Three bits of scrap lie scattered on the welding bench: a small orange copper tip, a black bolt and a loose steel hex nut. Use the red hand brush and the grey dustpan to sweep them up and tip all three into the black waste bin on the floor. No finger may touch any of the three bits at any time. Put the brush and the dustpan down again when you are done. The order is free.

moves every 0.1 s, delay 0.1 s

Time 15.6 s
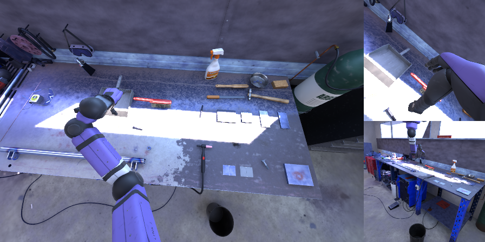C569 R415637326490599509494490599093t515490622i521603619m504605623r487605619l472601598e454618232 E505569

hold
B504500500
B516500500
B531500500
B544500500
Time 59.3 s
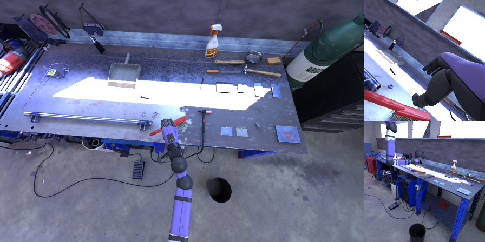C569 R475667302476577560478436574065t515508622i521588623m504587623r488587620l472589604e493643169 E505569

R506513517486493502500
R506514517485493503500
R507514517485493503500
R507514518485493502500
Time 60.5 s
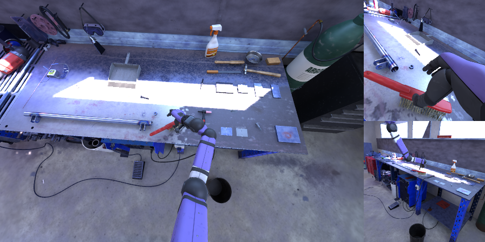C569 R482685321458591496457484589065t515508622i521588623m504587623r488587620l472589604e511632225 E505569

R500503503
hold
R500501499
hold
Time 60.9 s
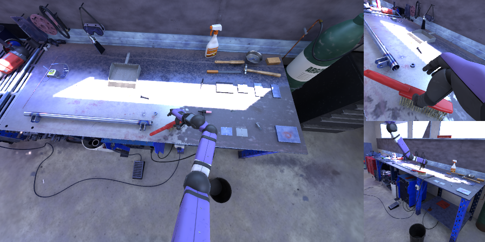C569 R483687321458590492456487589065t515508622i521588623m504587623r488587620l472589604e513628231 E505569

hold
R500505500
R500512500
R500517500500501500500
R501518500
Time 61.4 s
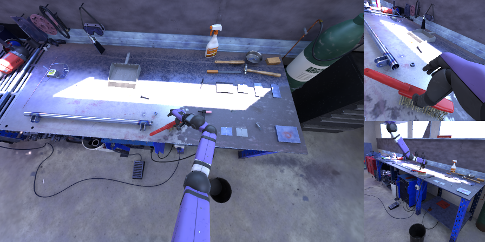C569 R483689322458590492456487589065t515508622i521588623m504587623r488587620l472589604e513627231 E505569

R500517500
R500515501
R500513501
R500511500
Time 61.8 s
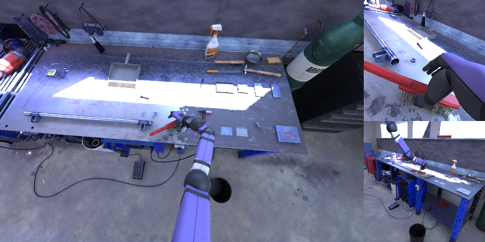C569 R483696322458590492456487589065t515508622i521588623m504587623r488587620l472589604e514626233 E505569

R500509499
R500507499
R501504500
hold
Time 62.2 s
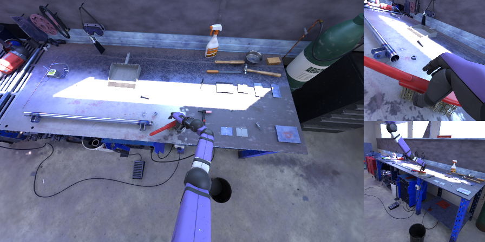C569 R483700322458590493457487589065t515508622i521588623m504587623r488587620l472589604e514625234 E505569

R500500501
hold
Rt500505500i500497500m500496500r500497500l500496501
Rt500506500m500495500r500496500
Rt500505500i500497500m500495500r500496500
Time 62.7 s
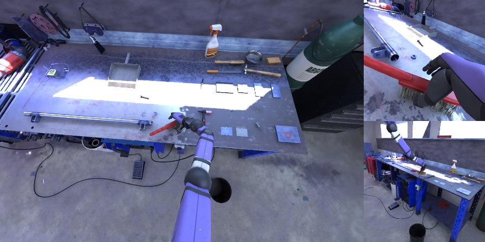C569 R483701322458591493457487589063t515509622i521587623m504586623r488587620l472588605e514625235 E505569

Ri500496500m500495500r500496500
Ri500496500m500495500r500495500l500501500
Rt500501500i500496500m500495500r500495500
Rt500502500i500497500m500495500r500495500l500504499
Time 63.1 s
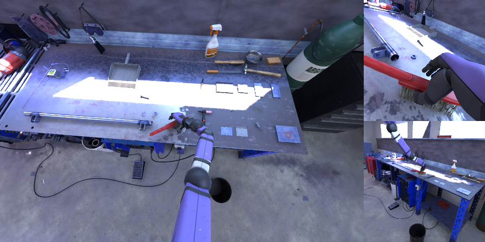C569 R483701322458591493457487589052t515513622i521582623m504580623r488581620l472585605e514625235 E505569

Rt500503500i500496500m500495500r500495500l500504499
Rt500504500i500496500m500495500r500495500
Ri500496500m500495500r500495500
Rt500503500i500494500m500495500r500494500
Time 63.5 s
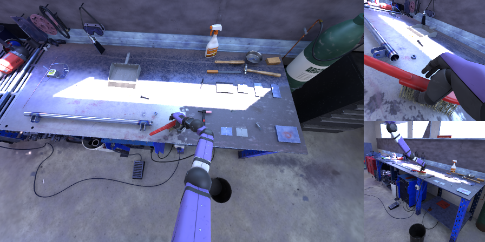C569 R483701322458591493457487589045t515516622i521577623m504573623r488575620l472589604e514625235 E505569

Rt500503500i500494500m500495500r500494500
Rt500503500i500493500m500495500r500494500
Rt500504500i500494500m500495500r500494500
Rt500500499i500494500m500501500r500494500
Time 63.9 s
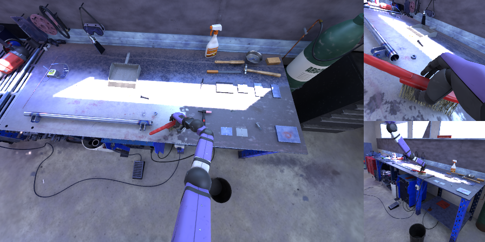C569 R483701322458591493457487589036t515518622i521570623m504568623r488568620l472590604e514625235 E505569

Ri500493499r500499500
Rt500511498i500495499m500497499r500497499
Rt502529492i500489497m500491497r500496499l500499500
Rt504543483i499481494m500487495r500494498l500498501
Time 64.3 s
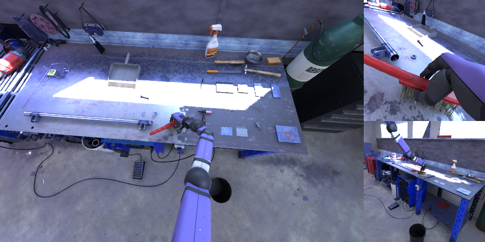C569 R483701322458591493457487589035t515516622i521565623m504568623r488565620l472590604e514625235 E505569

Rt505544480i499477492m500488495r500493498l500499500
Rt504543481i499476492m500487495r501492498l500501500
Rl500499500
Rl500498501
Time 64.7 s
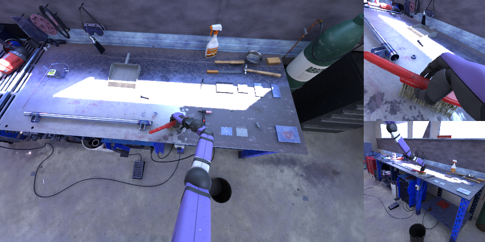C569 R483701322458591493457487589030t516520622i521566623m503565622r487564620l472589604e514625235 E505569

Rl500499500
hold
R500499500l500499500
R500493500
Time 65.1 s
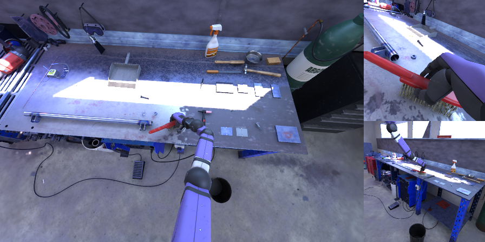C569 R483701322458591493457487589030t516520622i521566623m503565622r488564620l472588605e514625235 E505569

R499486501
R497479503l500502499
R493476506
R484482513l500504499
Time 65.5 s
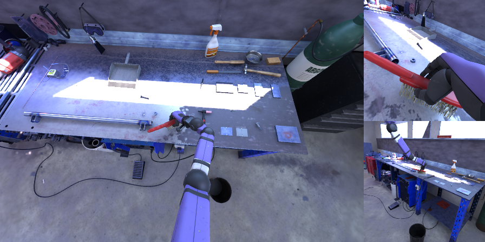C569 R482694322458591493457487589030t516520622i521566623m503565622r488564620l472587604e513627233 E505569

R475491520t502542480l500505499
R469498523
R470500523t502542481l500499500
R471500522500499499500
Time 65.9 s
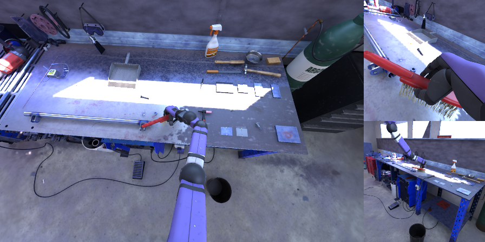C569 R471691330458590492456487589030t516520622i521566623m503565622r488564620l472592603e509623238 E505569

R474500520r500492497l500499500
R479499516l500503499
R486500511
hold
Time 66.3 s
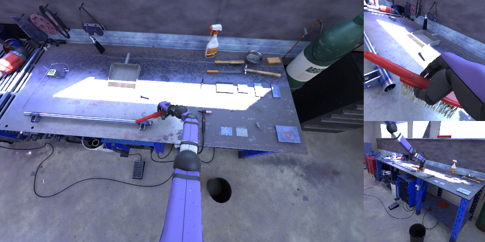C569 R461691338459591492455488589030t516520622i521566623m503565622r487563619l472592603e504614250 E505569

R498499502t501542481m502488495r501494498
hold
hold
hold
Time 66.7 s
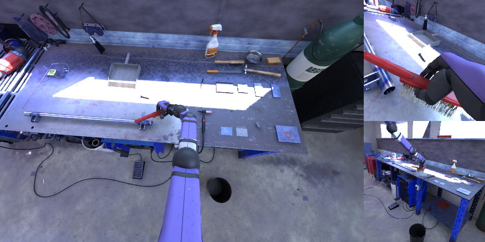C569 R460691339459591492456488589030t516520622i521565623m505565622r487564620l472593603e503612252 E505569

hold
B501500500
R500500499
R500500498 B502500500
R500500497 B503500500
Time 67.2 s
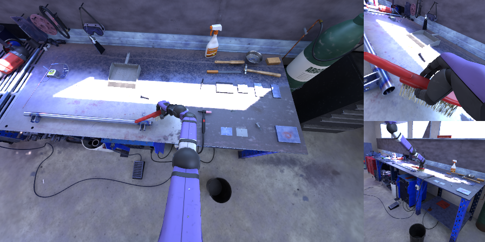C569 R460691339459591492456488589030t516520622i521565623m505565622r488564620l472593603e503612251 E505569

R500499498 B504500500
R500498497 B504500500
R500500495 B504500500
R500500495 B505500500
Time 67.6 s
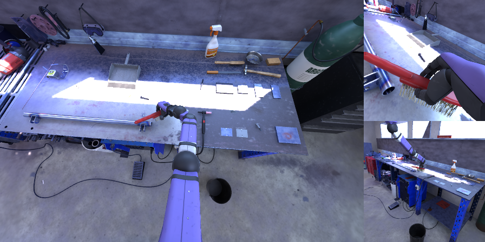C569 R460691337459591492456488589030t516520622i521565623m505565622r488564620l472593603e503615248 E505569

R499499496 B506500500
R499499494 B507500500
R499499493 B507500500
R500499493 B507500500
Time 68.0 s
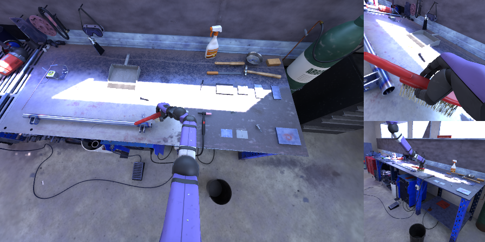C569 R459691335459591492456488589030t516520622i521565623m505565622r488564620l472593603e503619245 E505569

R500499493 B508500500
R499500492 B508500500
R499500491 B509500500
R499499490 B510500500
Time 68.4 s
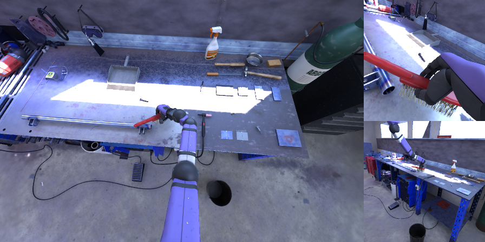C569 R459691331459591492456488589030t516520622i521565623m505565622r488564620l472593603e502623240 E505569

R500499491 B510500500
R499499490 B510500500
R499500488 B511500500
R499499489 B512500500
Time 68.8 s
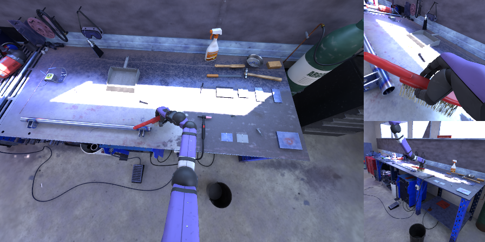C569 R459691327459591492456488589030t516520622i521565623m505565622r488564620l472593603e502627234 E505569

R500499489 B512500500
R499500488 B513500500
R499500487 B513500500
R499499488 B513500500
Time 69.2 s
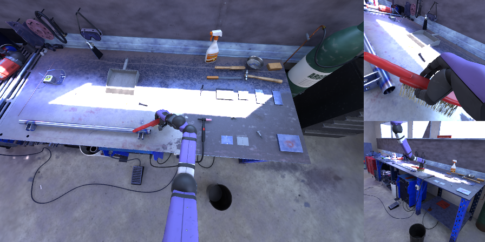C569 R458691322459591492456488589030t516520622i521565623m505565622r488564620l472593603e502631229 E505569

R499499487 B514500499
R498500486 B514500499
R499499487 B515500500
R499500485 B515500500
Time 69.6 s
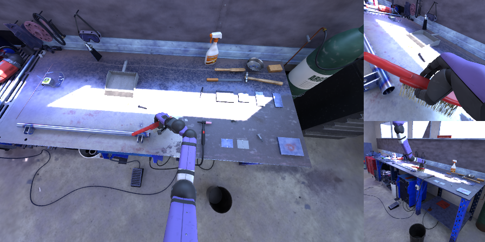C569 R458691316459591492456488589030t516520622i521565623m505565622r488564620l472593603e501634222 E505569

R499499486 B515500500
R498499484 B515500500
R498500484 B516500500
R499499485 B516500500
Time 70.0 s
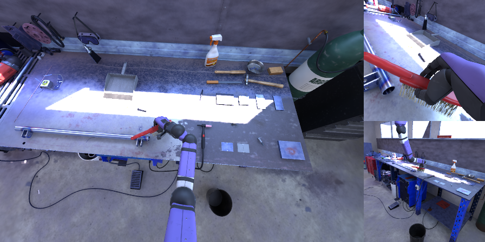C569 R457691309459591492456488589030t516520622i521565623m505565622r488564620l472593603e500637216 E505569

R499499485 B516500500
R498500483 B517500500
R498500483 B517500500
R499499484 B517500500
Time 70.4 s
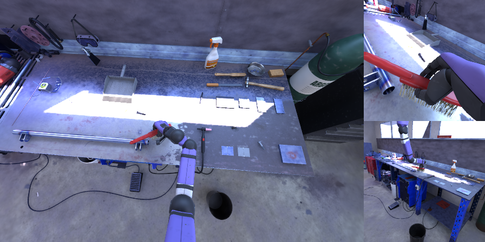C569 R457691302459591492456488589030t516520622i521565623m505565622r488564620l472593603e499640209 E505569

R499499483 B517500500
R499499483 B518500500
R498500483 B518500500
R498500483 B518500500
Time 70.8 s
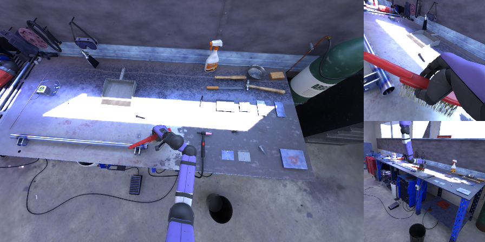C569 R456691295459591492456488589030t516520622i521565623m505565622r488564620l472593603e499642202 E505569

R499499483 B517500500
R499499482 B517500500
R498500482 B518500500
R498500483 B518500500
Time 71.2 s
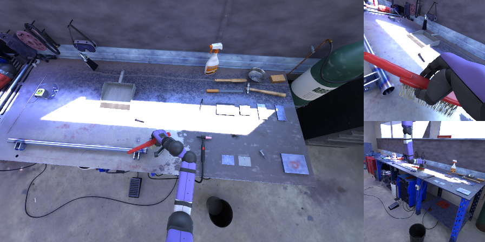C569 R456691288459591492456488589030t516520622i521565623m505565622r488564620l472593603e497643194 E505569

R499499483 B518500500
R499499482 B518500499
R498500482 B518500499
R498500483 B518500500
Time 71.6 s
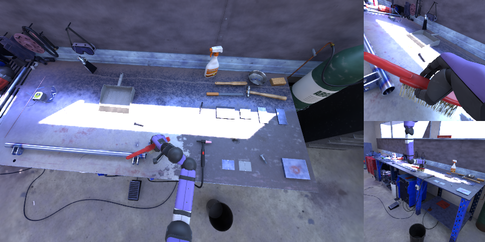C569 R455691280459591492456488589030t516520622i521565623m505565622r488564620l472593603e496644187 E505569

R498499482 B518500500
R499499483 B518500500
R499500483 B518500500
R499500483 B517500500
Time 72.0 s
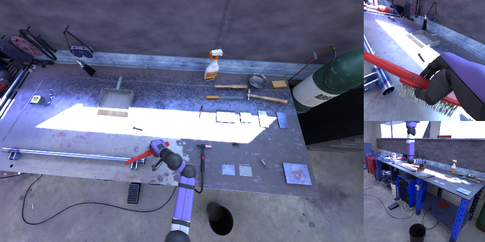C569 R454691272459591492455488589030t516520622i521565623m505565622r488564620l472593603e495644179 E505569

R498499483 B517500500
R498499483 B517500500
R499499484 B517500500
R499500484 B517500500
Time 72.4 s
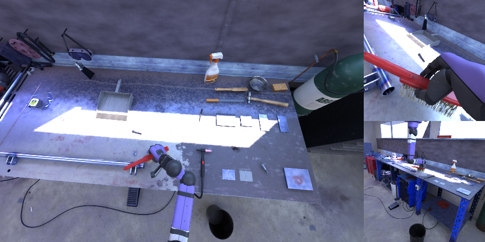C569 R454691265459591492456488589030t516520622i521565623m505565622r488564620l472593603e493644172 E505569

R498500484 B516501500
R498499484 B516501500
R498499484 B516500500
R500500485 B516499500
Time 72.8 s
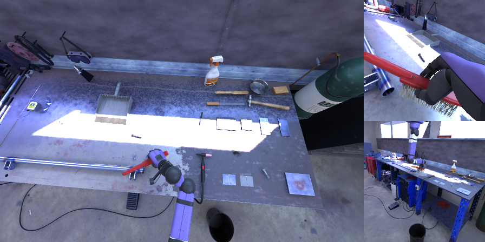C569 R453691258459591492455488589030t516520622i521565623m505565622r488564620l472593603e492643165 E505569

R499500485 B515500500
R499500485 B515501500
R498499486 B515500500
R499499486 B515499500
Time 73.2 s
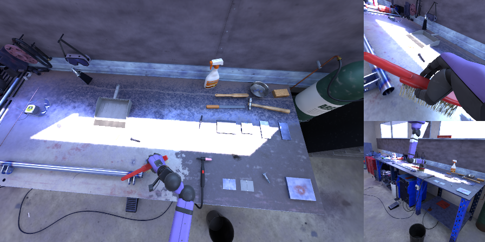C569 R452691251459591492456488589030t516520622i521565623m505565622r488564620l472593603e490641159 E505569

R499499486 B514500500
R498500487 B513501500
R499500488m500487495r501492497 B513500499
R499500487 B513500499
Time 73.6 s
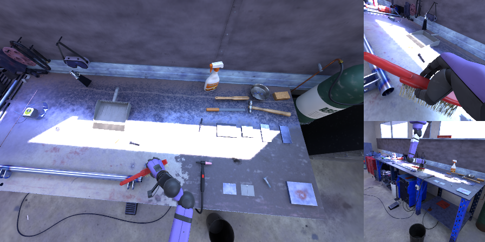C569 R452691246459591492456488589030t516520622i521565623m505565622r488564620l472593603e488639153 E505569

R499499488 B512500500
R498499488 B511500500
R500499489r501493498 B511500500
R498499490 B511500500
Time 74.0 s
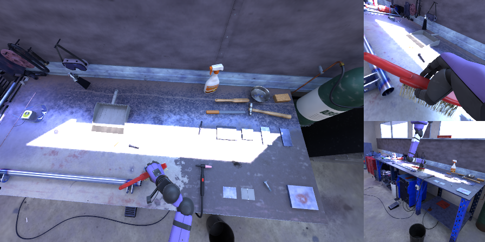C569 R452691240459591492455488589030t516520622i521565623m504565622r488564619l472593603e485638149 E505569

R500500490 B511500500
R499500490 B510500500
R499499491 B509500500
R500499492 B508500500
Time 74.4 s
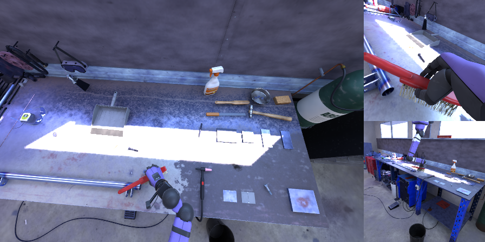C569 R451691236459591492455488589030t515520622i521565623m504565623r488565619l472593603e483636145 E505569

R499500492 B508500500
R499500492 B508500500
R499499493 B507500500
R500499494 B507500500
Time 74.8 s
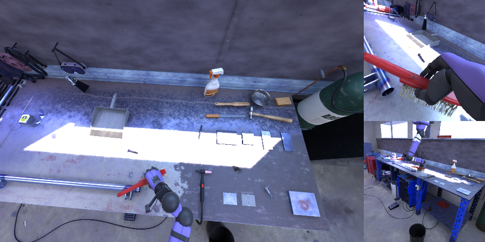C569 R451691232459591492456488589030t515520622i521565623m504565623r488565619l472593603e481634142 E505569

R500499494 B506500500
R500499496 B505500500
R499500495 B504500500
R499500496 B504500500
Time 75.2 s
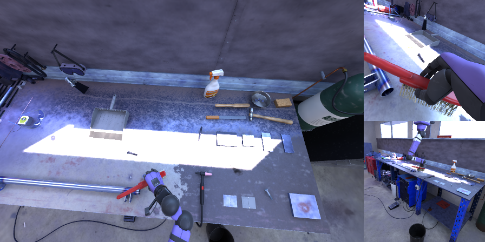C569 R451691230459591492456488589030t515520622i521565623m504565623r488565619l472593603e478633141 E505569

R499499496 B504500500
R500499497 B503500500
B502500500
R500500499 B502500500
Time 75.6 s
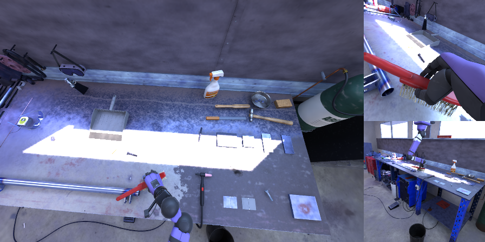C569 R451691228459591492455488589030t515520622i521565623m504565623r488565619l472593603e477632139 E505569

R500500499
hold
hold
R500507500500499501500
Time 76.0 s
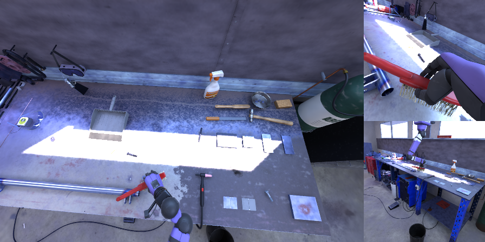C569 R451691228459591492456488589030t515520622i521565623m504565623r488565619l472593603e476632139 E505569

R499514500500497501500
R497519501499495502500
R495520503499493502500
R490514510500492501500
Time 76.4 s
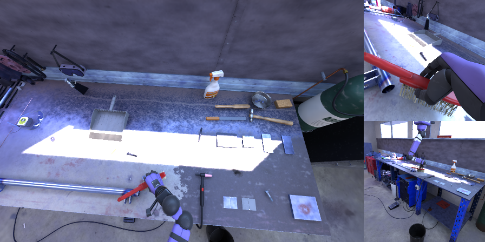C569 R450697228458590490452487587030t515520622i521565623m504565623r488565619l472593603e477634142 E505569

R485505516500490500500
R481499520500490500500
R480498521500490500500
R479499519500490500500
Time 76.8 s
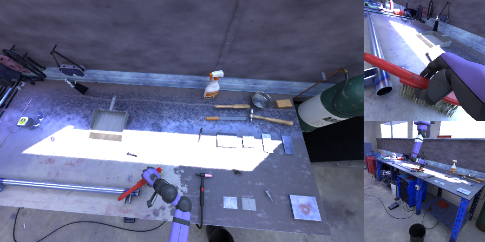C569 R444701233459590483441487580030t515520622i521565623m504565623r488565619l472593603e490639151 E505569

R478499520500490500500
R477499519500490500500
R477499519500490501500
R476499518500490501500
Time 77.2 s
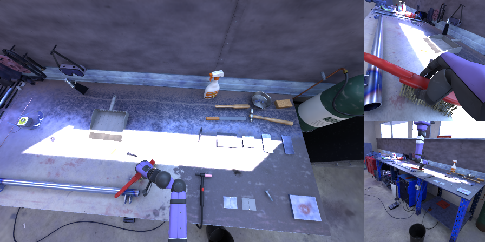C569 R434701241462590477429488570030t515520622i521565623m504565623r488565619l472593603e496643167 E505569

R475499519500490500500
R475499517500490500500t503542482i499476492m500486494r500493498
R474499516501491500500
R474499515500491500500
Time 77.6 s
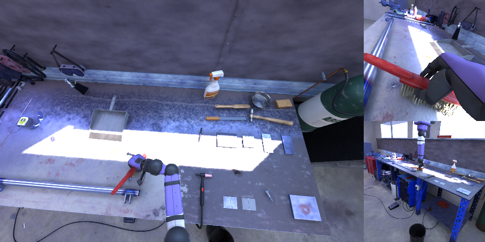C569 R424701249466589471420488558030t515520622i521565623m504565623r488565619l472593603e495644184 E505569

R473499514500491500500
R473498515500492501500
R472499512500493501500
R471499512500494500500
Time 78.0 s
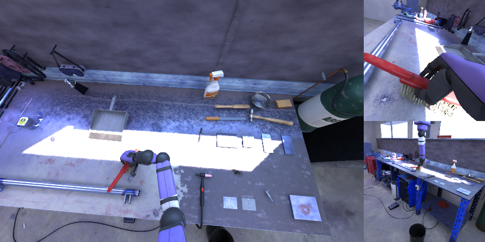C569 R413701254469589467413488547030t515520622i522565623m504565622r488564619l472593603e490642200 E505569

R471499510500494500500
R471499509501495500500
R471499508501497500500
R471500506500497500500
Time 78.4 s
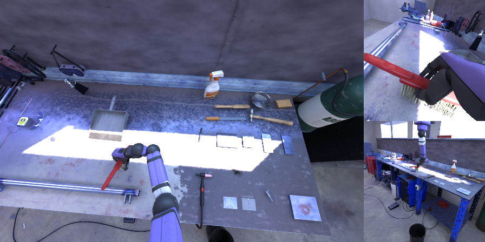C569 R400700259472590465409487539030t515520622i522565623m504565622r488564619l472593603e483638212 E505569

R471499507500497500500
R471499507
R470499505
R471499505
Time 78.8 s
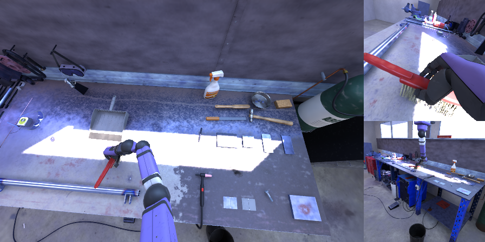C569 R388700262474590464407487536030t515520622i522565623m504565622r488564619l472593603e475633220 E505569

R471498506
R474499505
R476499503
R480500503
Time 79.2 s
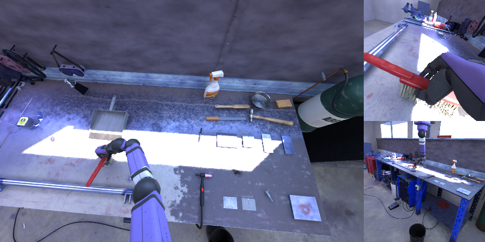C569 R375700264474589464407487536030t515520622i522565623m504565622r488564619l472593603e466627227 E505569

R483499503500501500500
R486498502
R487495501500501500500
R491483502
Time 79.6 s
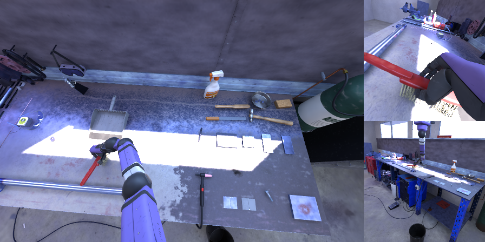C569 R368700264474589464408488536030t515520622i522565623m504565622r488564619l472593603e459621231 E505569

R496472500500501501500
R501472492500505500500
R502476484500509500500
R502482476500511500500
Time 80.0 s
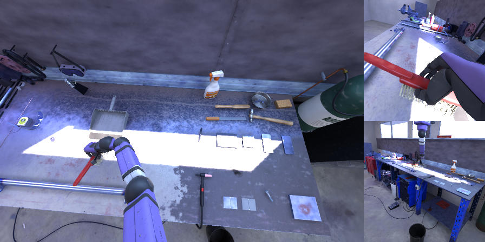C569 R365691264472590465409487540030t515520622i522565623m504565622r488564619l472593603e462626225 E505569

R502486472500514500500
R502490467500517500500
R503491465500518500500
R503491468501517501500
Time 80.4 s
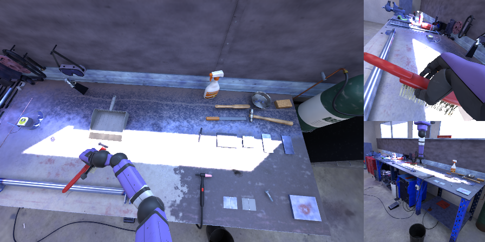C569 R366685252466590471419488558030t515520622i522565623m504565622r488564619l472593603e472638206 E505569

R502491470501516501500
R503493474500514500500
R501495481500510500500
R500497489501506500500
